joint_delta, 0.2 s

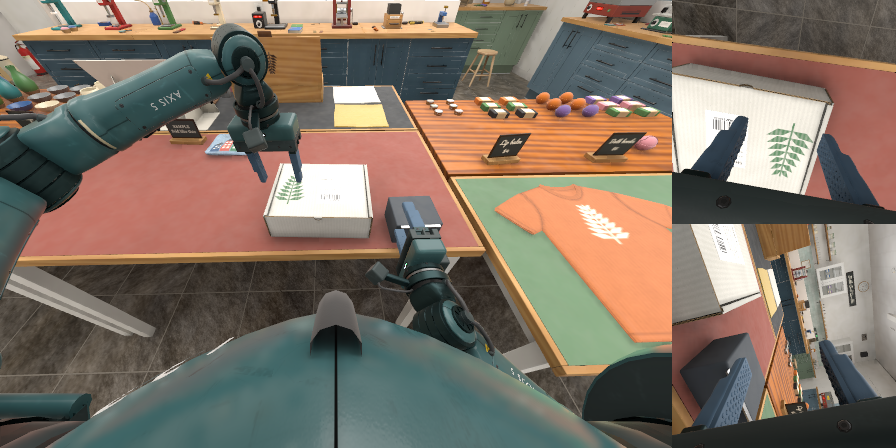R joints -7 30 -41 140 -50 -57 -30, 410 -138 162, 100 4 -7, 7 -1 100, 65. L joints 87 32 -73 94 -93 100 56, 493 116 215, 7 -7 -100, 8 99 -6, 66. Torso joints 376. Base. Head 0 49. Camera 107 0 501, 66 0 -75, 0 -100 0

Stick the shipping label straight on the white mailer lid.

R487521512513504503506503 L496560509561517494494500 T501 B500500500
